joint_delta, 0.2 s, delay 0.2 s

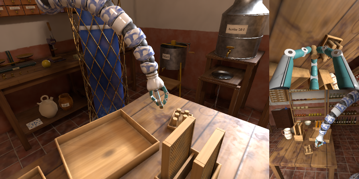R joints -7 34 -35 -12 3 -10 23, 594 416 72, 22 27 -94, 58 74 35, 17, tips 0 -18 145, 14 8 144, -14 8 144. Torso joints 674. Camera 1280 285 539, -88 -1 -48, 2 100 -5

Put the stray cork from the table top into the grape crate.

R489528482483659509420485t500512494i484491491m516491491 T499
